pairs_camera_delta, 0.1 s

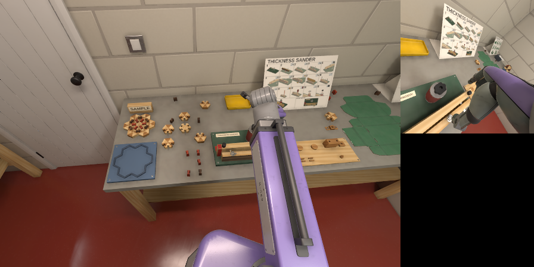R 280 -48 790, 0 61 79, 82 -46 35, 50, tips 15 0 122, 15 94 121, 6 36 86, -8 32 78, -18 32 70. Base. Camera 828, 0 -60 -80

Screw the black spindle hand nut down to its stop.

done
